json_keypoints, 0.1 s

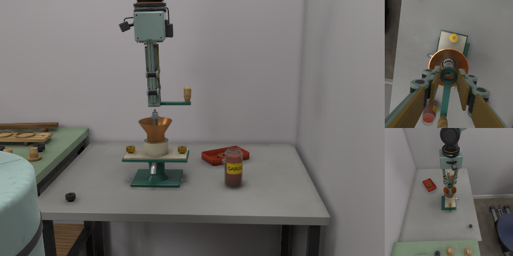R 444 -684 261, 0 -1 -100, 75 -66 0, 33. Base. Camera -550 45 512, 72 -64 -27, -66 -75 -1
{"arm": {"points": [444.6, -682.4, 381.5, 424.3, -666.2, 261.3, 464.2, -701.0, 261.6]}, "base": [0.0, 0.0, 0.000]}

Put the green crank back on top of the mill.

{"arm": {"points": [444.1, -682.2, 368.3, 436.8, -675.8, 248.3, 451.9, -689.1, 248.3]}}
